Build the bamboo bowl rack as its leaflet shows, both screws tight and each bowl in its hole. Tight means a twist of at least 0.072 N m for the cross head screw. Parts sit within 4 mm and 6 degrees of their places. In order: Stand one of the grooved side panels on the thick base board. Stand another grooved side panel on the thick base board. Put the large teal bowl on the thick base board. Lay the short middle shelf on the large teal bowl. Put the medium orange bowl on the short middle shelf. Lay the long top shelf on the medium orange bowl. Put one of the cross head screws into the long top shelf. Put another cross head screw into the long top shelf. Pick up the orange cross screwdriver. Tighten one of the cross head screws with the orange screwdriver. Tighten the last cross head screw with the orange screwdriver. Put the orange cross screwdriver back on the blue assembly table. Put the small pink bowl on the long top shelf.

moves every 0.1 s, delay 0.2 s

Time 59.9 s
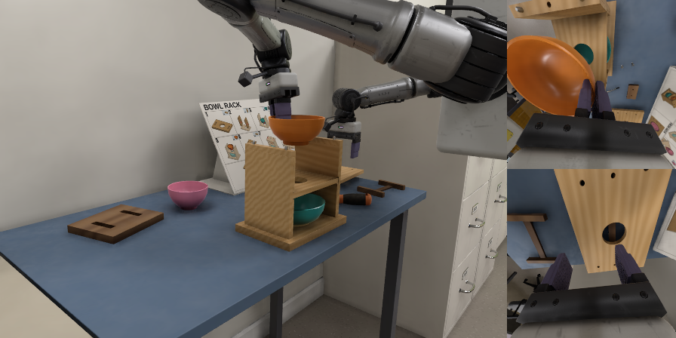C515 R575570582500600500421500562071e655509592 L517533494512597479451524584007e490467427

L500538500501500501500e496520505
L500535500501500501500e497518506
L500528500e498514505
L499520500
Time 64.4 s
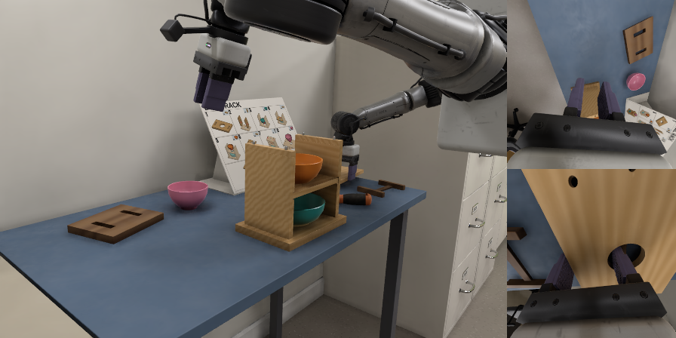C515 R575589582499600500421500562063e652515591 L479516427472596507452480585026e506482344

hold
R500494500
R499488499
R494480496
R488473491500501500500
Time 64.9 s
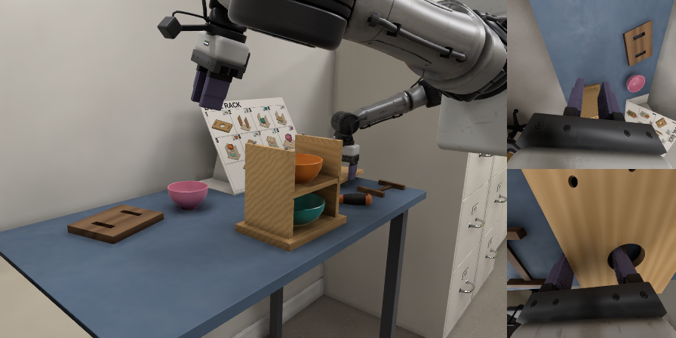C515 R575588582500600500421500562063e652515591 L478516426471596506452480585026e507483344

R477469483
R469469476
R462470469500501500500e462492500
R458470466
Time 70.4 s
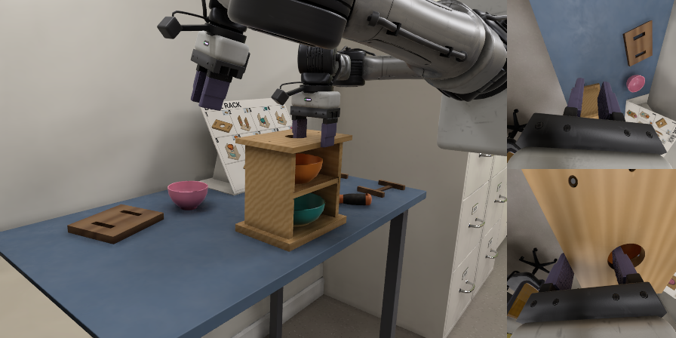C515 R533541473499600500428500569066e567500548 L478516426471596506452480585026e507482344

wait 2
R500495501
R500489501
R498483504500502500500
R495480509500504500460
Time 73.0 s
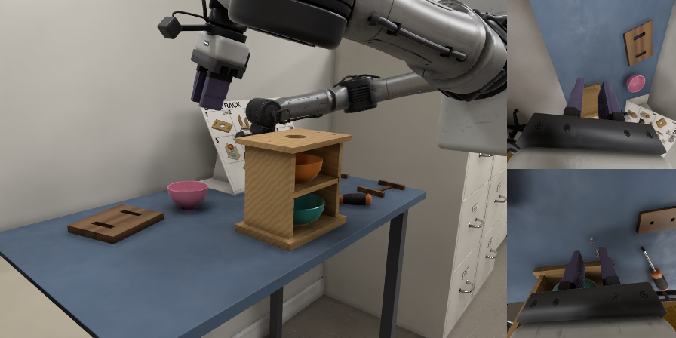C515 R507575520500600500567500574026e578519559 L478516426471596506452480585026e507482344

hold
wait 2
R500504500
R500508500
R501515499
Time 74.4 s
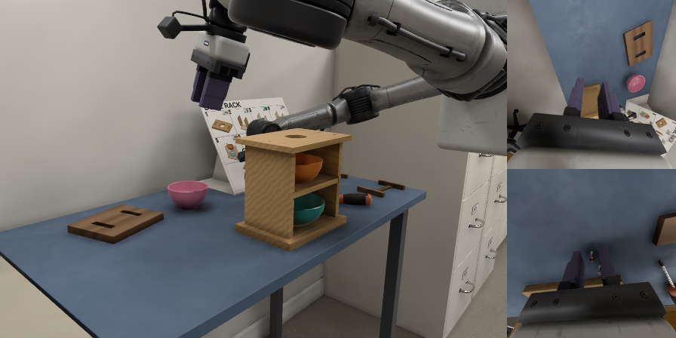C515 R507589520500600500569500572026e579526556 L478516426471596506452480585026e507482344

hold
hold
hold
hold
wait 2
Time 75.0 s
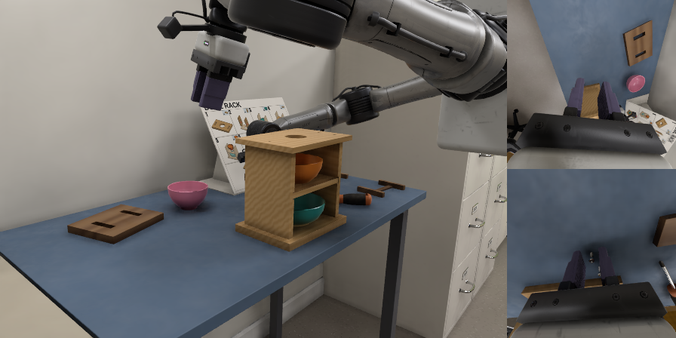C515 R507589520500600500569500572020e579526556 L478516426471596506452480585026e507482344

hold
hold
hold
R500495500
R500488500
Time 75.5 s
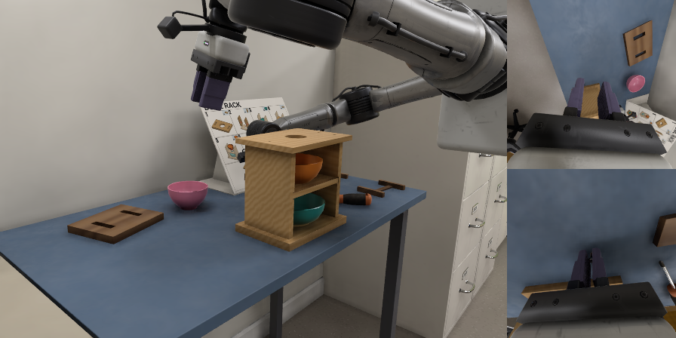C515 R507589520500600500569500572008e579526556 L478516426471596506452480585026e507482344

R500476500
R501465500
R501453500
R501446500
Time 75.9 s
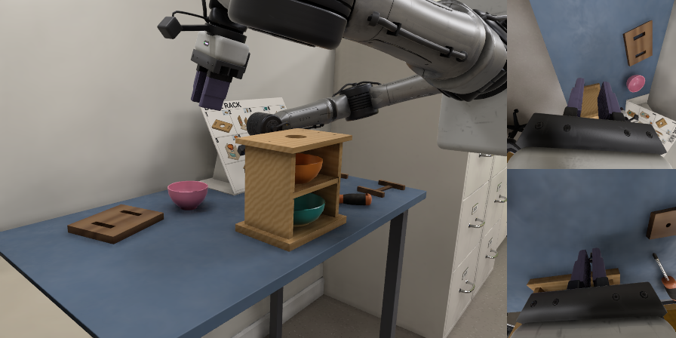C515 R507582520500600500569500572008e579524557 L478516426471596506452480585026e507482344

R501442499
R501441499
R503442498
R506443496499500500500
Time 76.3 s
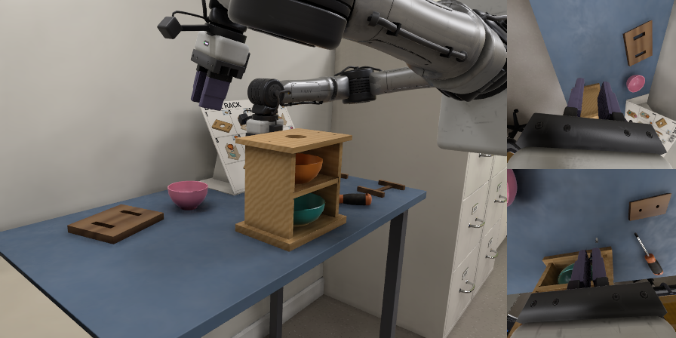C515 R508558519500600500569500572008e578513561 L478516426471596506452480585026e507482344

R512448491
R520455486
R531468479
R540480474
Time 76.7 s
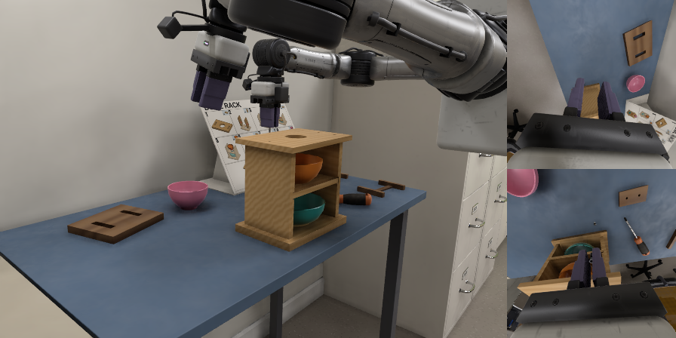C515 R512535517499600499569501572008e578500563 L478516426471596506452480585026e507482344

R545491471
R545498470
R538505475
R529509481e502503502
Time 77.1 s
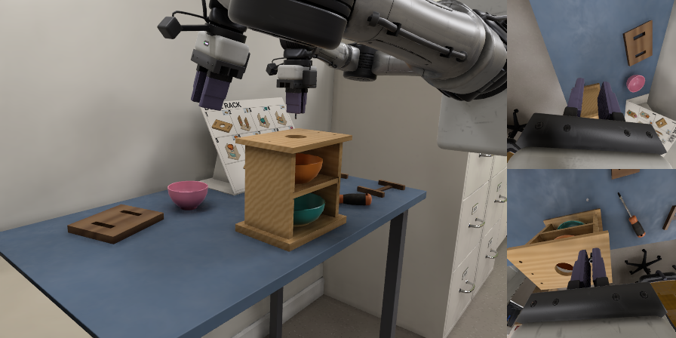C515 R526527507499600500569501572008e581496566 L478516426472596506452480585026e507482344

R517511488
R508510494
hold
hold
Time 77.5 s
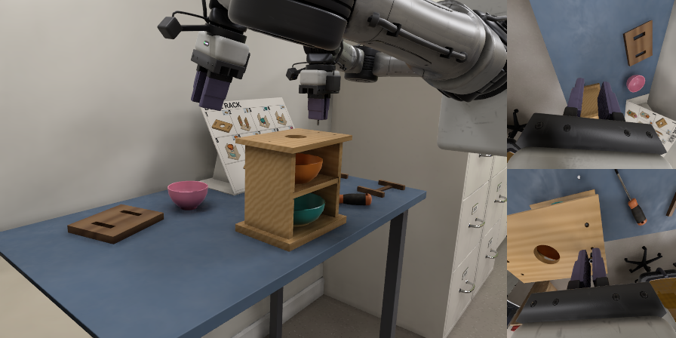C515 R539530499499600499569501572008e582497567 L478516426472596506452480585026e507483344

hold
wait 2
R500502500
R500503500500500501500
R500504500
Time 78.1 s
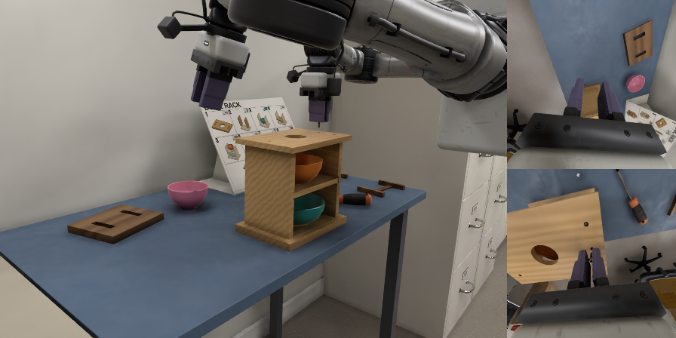C515 R540531498500600499569501572008e582498567 L478516426471596506452480585026e507483344

R500504500
R500505500
R500505500
R500505501
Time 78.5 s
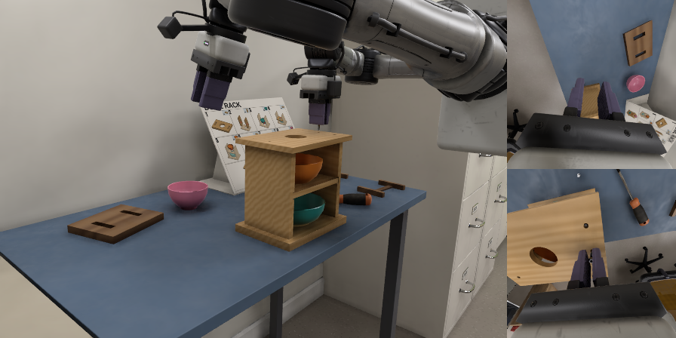C515 R540533498499600499569501572008e583499567 L478516426471596506452480585026e507483344

R500504501
hold
hold
hold
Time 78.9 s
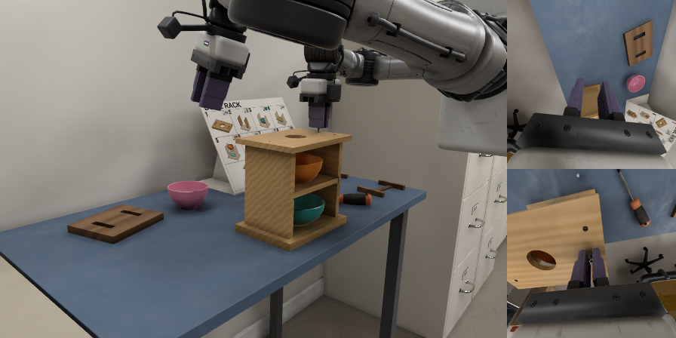C515 R540535499499600499569501572008e583500568 L478516426471596506452480585026e507483344

R500502500
R500504500
R500506500
R500505500500500500514
R500503500
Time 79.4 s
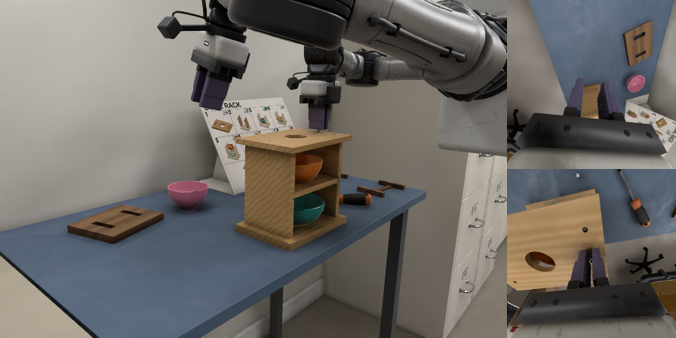C515 R540536499499600499569501572008e583500568 L478516426471596506452480585026e507483344

hold
hold
hold
hold
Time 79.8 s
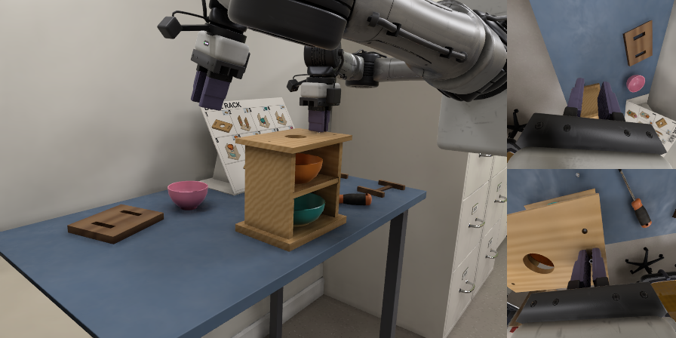C515 R540537499499600499569501572009e583501568 L478516426471596506452480585026e507483344

hold
hold
R500495500
R500488500
R496477503499500499500
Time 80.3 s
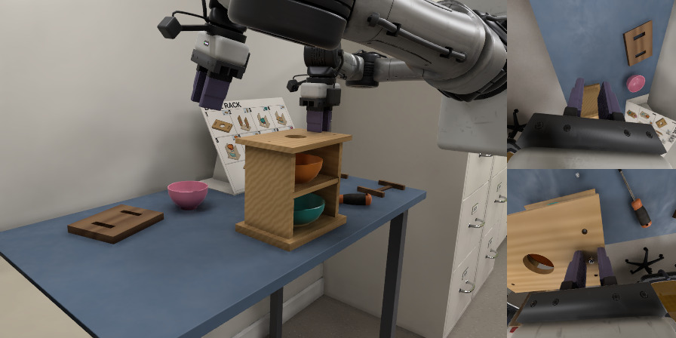C515 R540537499499600499569501572022e583501568 L478516426471596506452480585026e507483344

R491470506498500498504
R481469513497500497500e501475501
R471473520496500496500e500472499
R461483528496500495500e497483496
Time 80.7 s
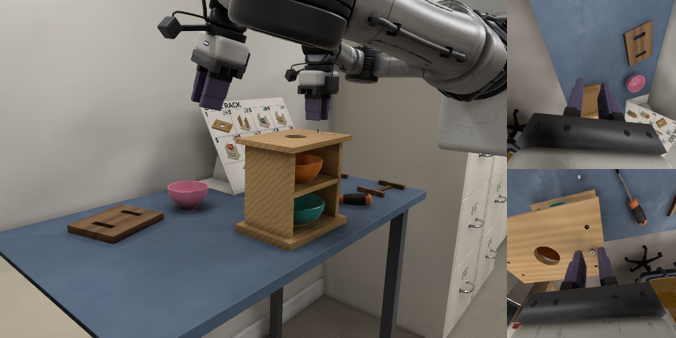C515 R538529500500600498569502572022e583496568 L478516426471596506452480585026e507483344

R456495531496500495500
R457508530495500495500
R463519526495500495500
R473534519496500495500
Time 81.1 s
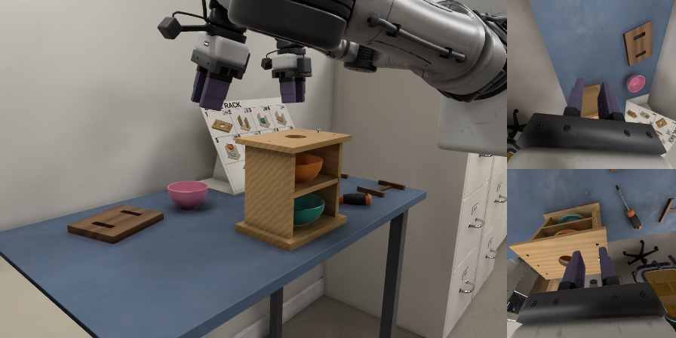C515 R523521511507599492569501572026e581489566 L478516426471596506452480585026e507483344

R482546512496500496500
R492556505496500496500
R499561500496500495500
R505563496496500495500
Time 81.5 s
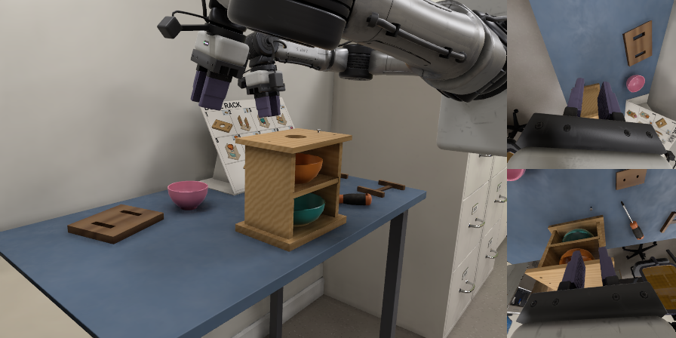C515 R511531519514598485569501572026e577497561 L478516426471596506452480585026e507483344

R508561494496500496500
R509556493496500496500
R509549493496500496500
R507536494497500497500
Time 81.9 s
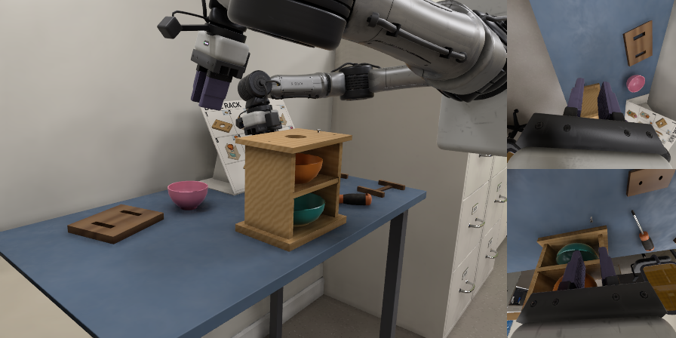C515 R511559519522595478569501572026e577512559 L478516426471596506452480585026e507483344

R505523497
R502511499
R501503500500500500500
R500500500
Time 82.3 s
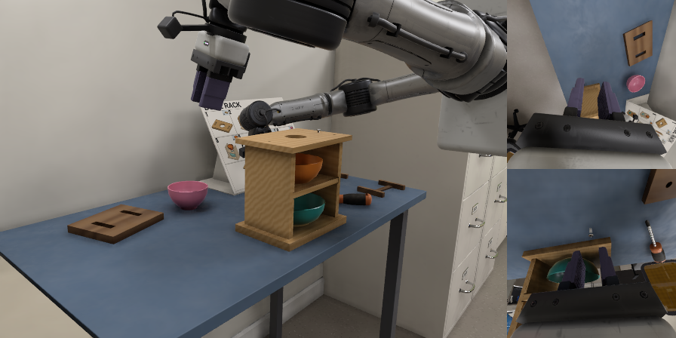C515 R514575516526593474569500572026e578521557 L478516426471596506452480585026e507483344

hold
hold
R501503499
R502507498
R505514496
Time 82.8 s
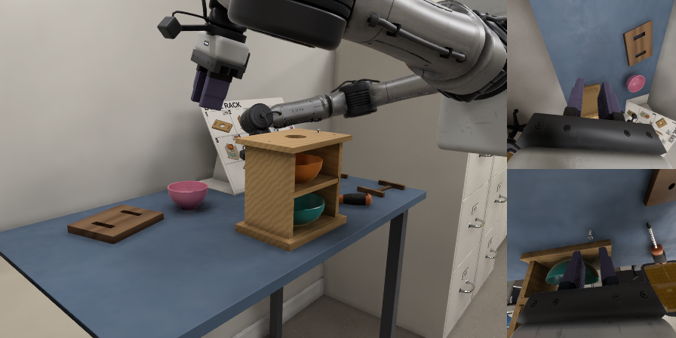C515 R515577516526593474569500572026e578522557 L478516426471596506452480585026e507483344

R506518494
R506520494500500499500
R505517495
R503512497
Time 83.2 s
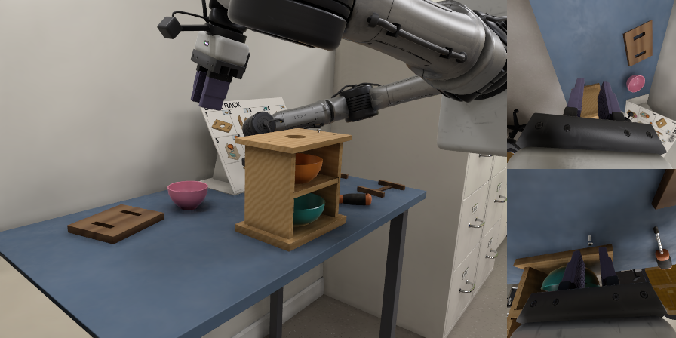C515 R517583514527593474569500572026e579525557 L478516426471596506452480585026e507483344

R502507498
R501503499
hold
R500500500500500500474
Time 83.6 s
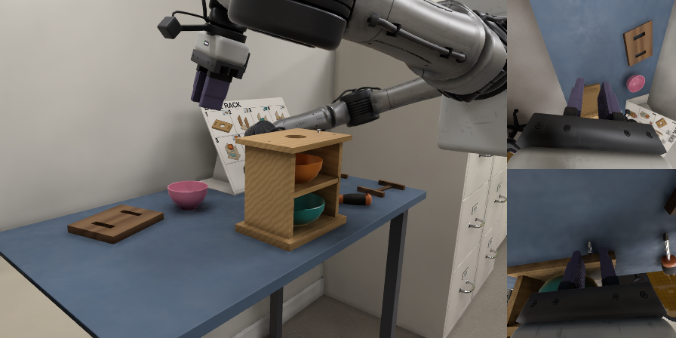C515 R518588513527593474569500572026e579528556 L478516426471596506452480585026e507483344

hold
hold
hold
hold
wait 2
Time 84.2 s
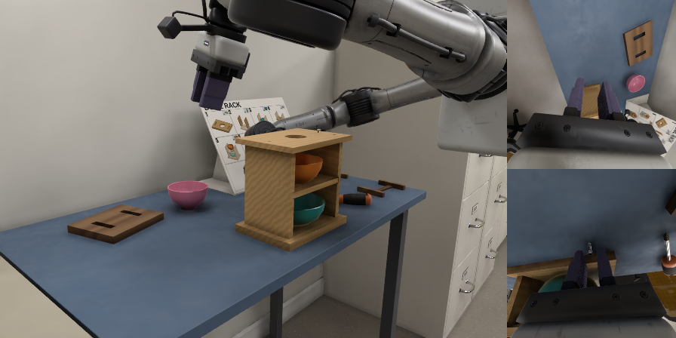C515 R518588513527593474569500572015e579528555 L478516426471596506452480585026e507483344

hold
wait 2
R500494500
R499487501500501500500
R496474504500503500500
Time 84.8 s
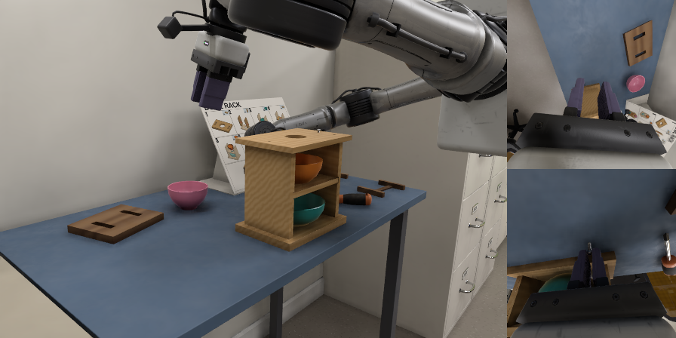C515 R518588513527593474569500572008e579528556 L478516426471596506452480585026e507483344

R493463508500506500500
R488451511500509501500
R485445513500511500500
R483441512500512500500
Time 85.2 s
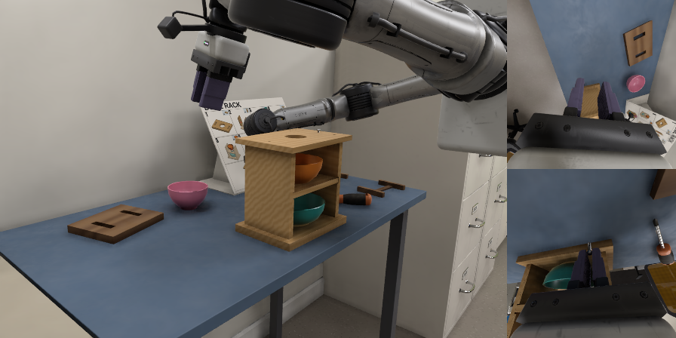C515 R516577514526593473573500569008e579523558 L478516426471596506452480585026e507483344

R482441509500512500500
R482441504500512500500
R481443499499513500500
R482449488499513500500
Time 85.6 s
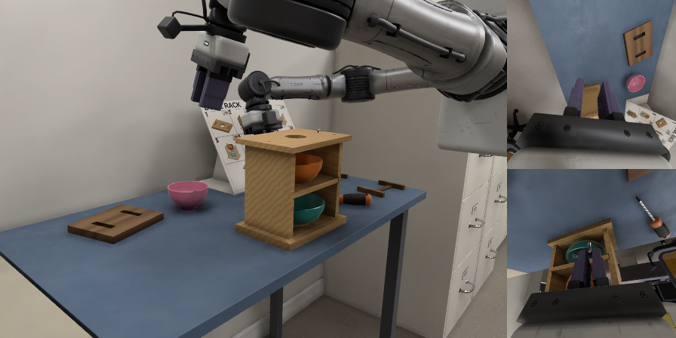C515 R509553519520593469583500555008e577510561 L478516426471596506452480585026e507483344

R483459477500513500500
R484473461500513500500
R486484449500513500500
R488492441500512500500
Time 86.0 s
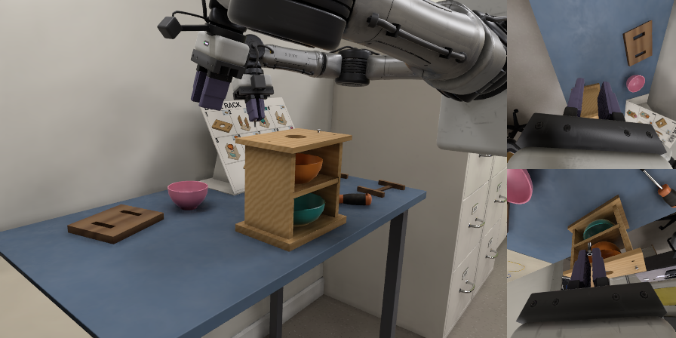C515 R502531515514593465592501538008e572498556 L478516426471596506452480585026e507483344

R490495438500512501500
R493498439500513501500
R498500441499513501500
R509501447499513500500
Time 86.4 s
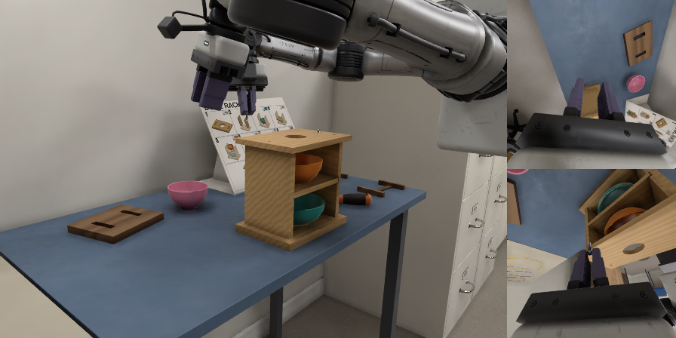C515 R496526491507593464598501520008e565495545 L478516426471596506452480585026e507483344

R521501455500512500500
R528504468500510500500e501504505
R527508480499508500500
R519509490
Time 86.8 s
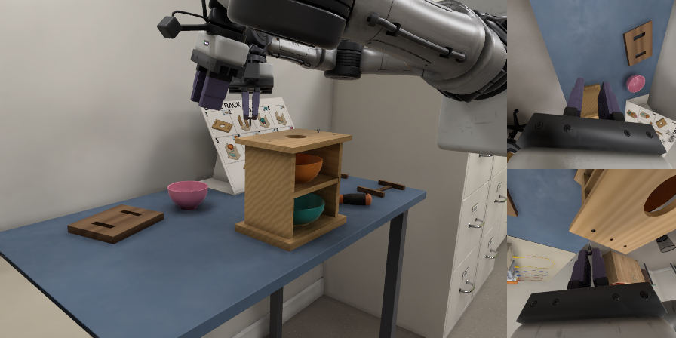C515 R500526468499593463600501501008e561494538 L478516426471596506452480585026e507483344

R510508495500502500500
R503505498
hold
hold
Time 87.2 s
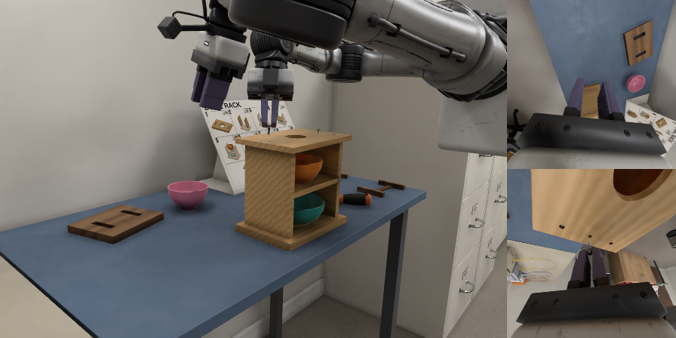C515 R508530462496593462600502493008e563497541 L478516426472596506452480585026e507483344

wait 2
R500502500
R500503500
R500504501
R500504501
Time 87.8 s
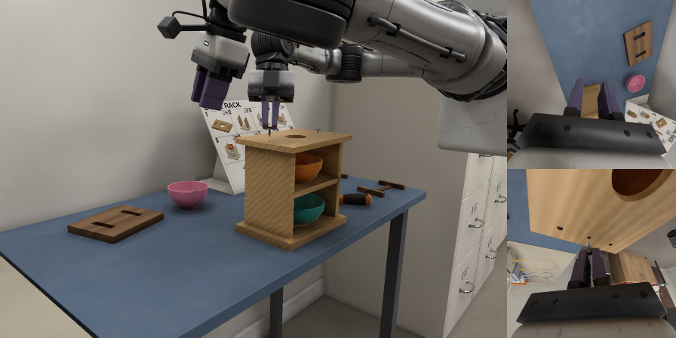C515 R508530462496593463600502493008e563497541 L478516426471596506452480585026e507483344

R500505500
R500505500
R500504500
R500503500
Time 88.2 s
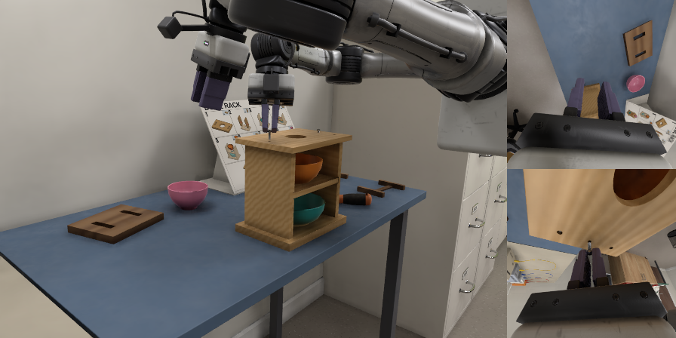C515 R508532462496593462600501493008e563498541 L478516426471596506452480585026e507483344

R500502500
hold
hold
R500502500
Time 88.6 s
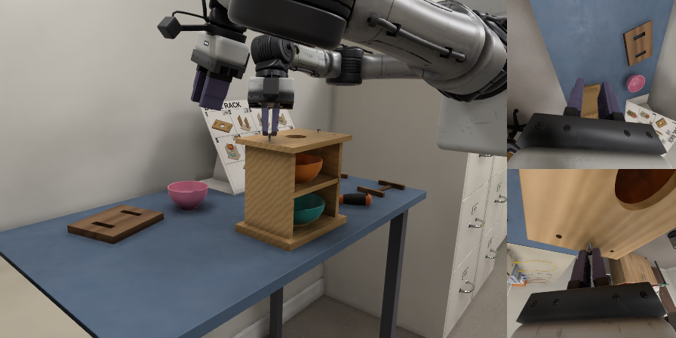C515 R508534462496593463600501493008e563499541 L478516426471596506452480585026e507483344

R500504500
R500506500
R500505500500500500514
R500503500
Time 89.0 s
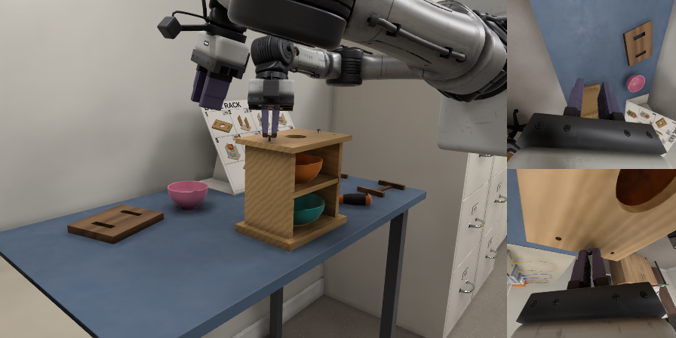C515 R508535462496593463600502493008e563499541 L478516426471596506452480585026e507483344

hold
hold
hold
hold
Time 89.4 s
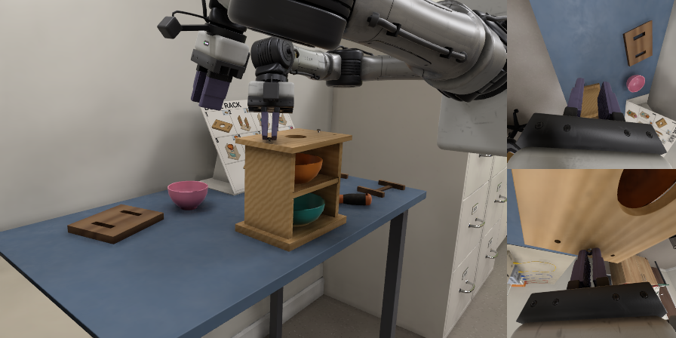C515 R508536462496593463600502493013e563500541 L478516426471596506452480585026e507483344

hold
hold
R500496500
R502490502501499501500
R507483508504497504500
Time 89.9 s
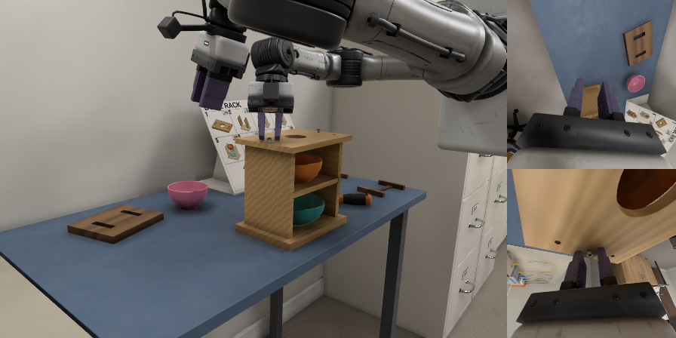C515 R508536462496593463600501493022e563500541 L478516426471596506452480585026e507483344

R513478516507494507526
R522477526511490511500
R530478534514487514500
R536480540516485514500
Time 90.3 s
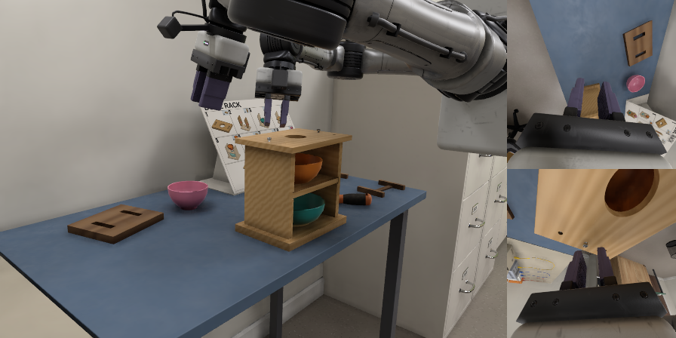C515 R512528467491595469600509500022e565495544 L478516426471596506452480585026e507483344

R538483544517483513500
R540488545516482510500
R541493544515481507500
R541500543514481504500
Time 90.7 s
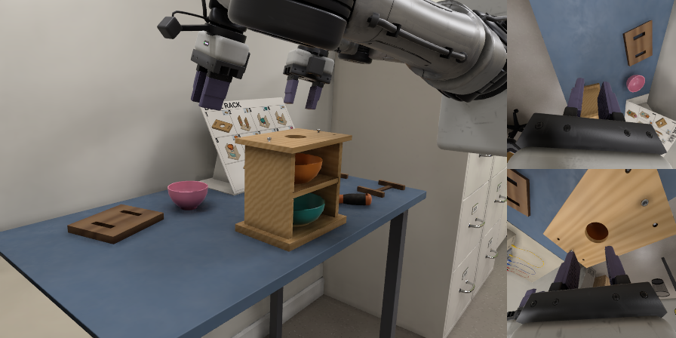C515 R527520484476596488593527527047e576483559 L478516426471596506452480585026e507483344

R541507542513481502500
R539517540511481500500
R536526538509481499500
R533535534508481498500
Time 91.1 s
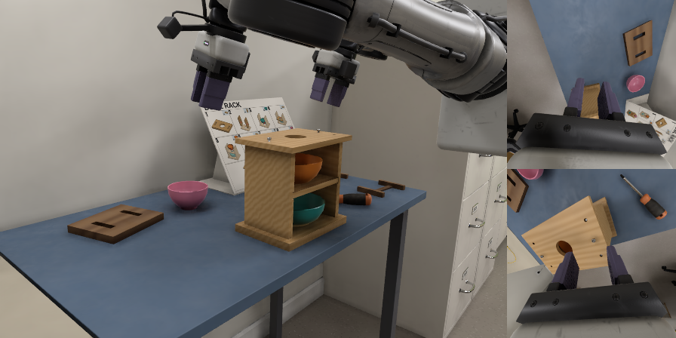C515 R545521502471596499579524556048e592479574 L478516426471596506452480585026e507483344

R530542530508481498500e536522520
R526547525508481498500e532523516
R522550522507481499500e529527513 Le501497499
R518554518507481500500e525532509 Le501496499
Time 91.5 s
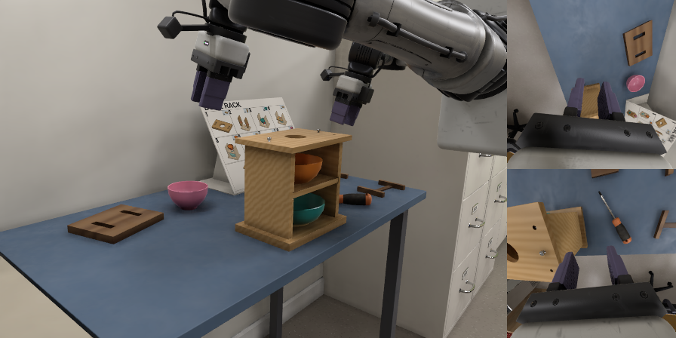C515 R557534515473596503563516576048e609488585 L478516426472596506452480585026e507482344

R514555514507481501500e520532505
R511553511507482501500e516529503
R510545510506485501500e515524502 L500499500
R508534508504489501500e512517501
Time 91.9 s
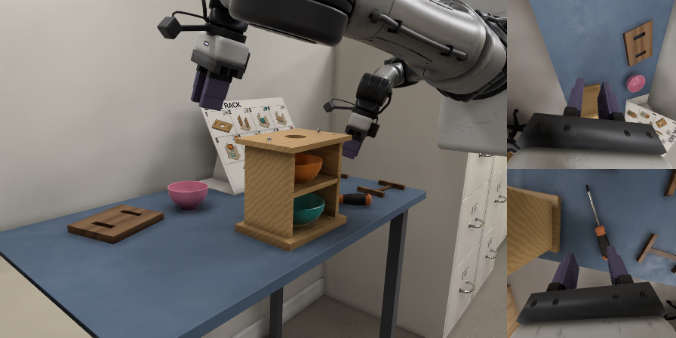C515 R565557522472596505538506592048e620501589 L478516426471596506452480585026e507482344

R505522505503493500500
R502510503
R500503501500499500500
hold
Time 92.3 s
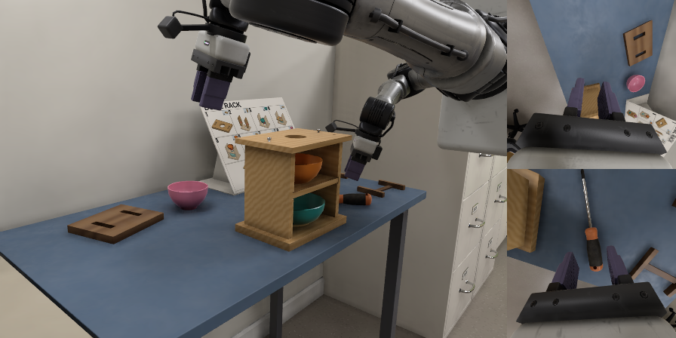C515 R569573526470595507521500598048e625508589 L479516426472596506452480585026e507482344

hold
hold
R499503500
R497508500500501500500
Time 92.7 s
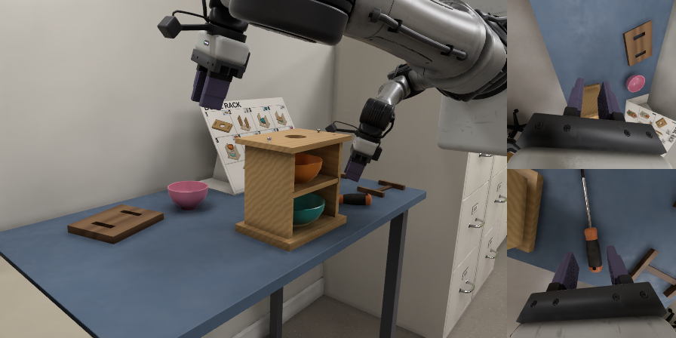C515 R569573526470595506520500598048e626509590 L478516426471596506452480585026e507482344

R495515501500502500500
R494521501500502500500
R493524501
R493525501500501500500e494512496
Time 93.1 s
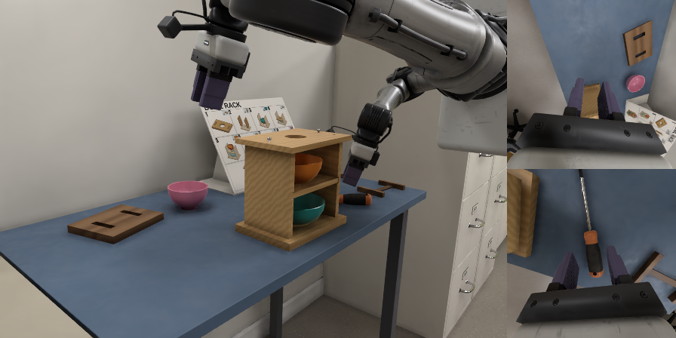C515 R567578526470595507522500597048e625511589 L478516426471596506452480585026e507482344

R493522502
R494518502
R496513501
R498508501
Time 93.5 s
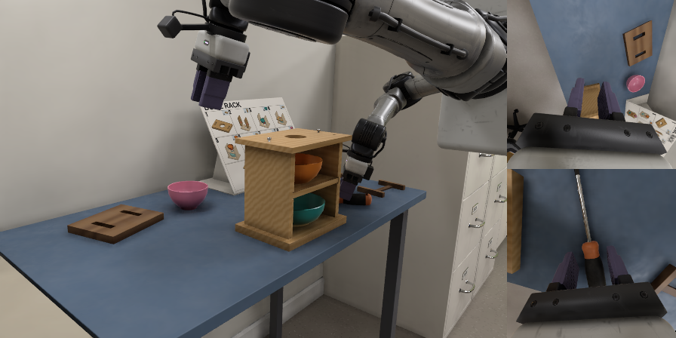C515 R564588527470595507523500597048e622517587 L478516426471596506452480585026e507481344

hold
R499501500
R500500500500500500460
R500500500500500500460
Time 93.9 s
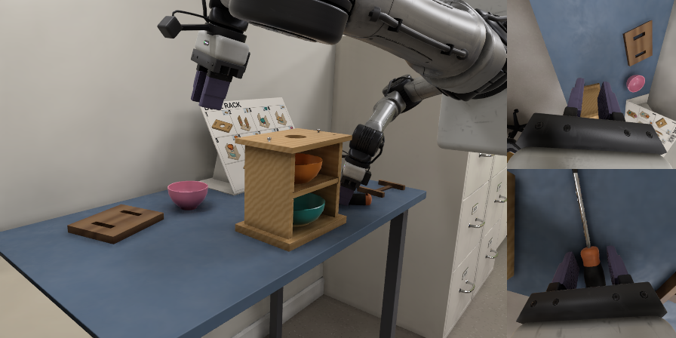C515 R563591527470595507523500597048e622519586 L478516426471596506452480585026e507481344

R500500500500500500460
hold
hold
R500500500500500500460
R500500500500500500467
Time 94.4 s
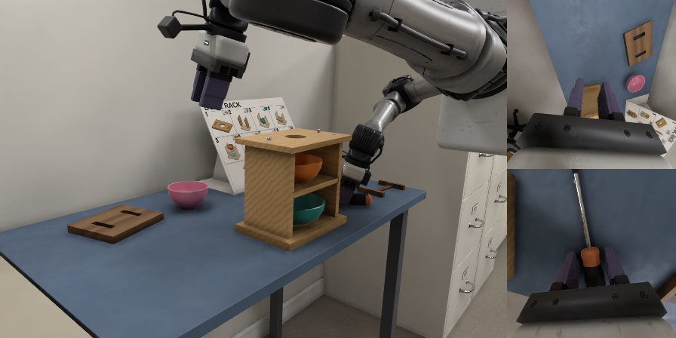C515 R563591527470595507523500597037e622519586 L478516426471596506452480585026e507481344

hold
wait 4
R500495500 L504498506500503500524
R500489501 L509495514501505500500
R496481504498503501500 L515491526502508499500
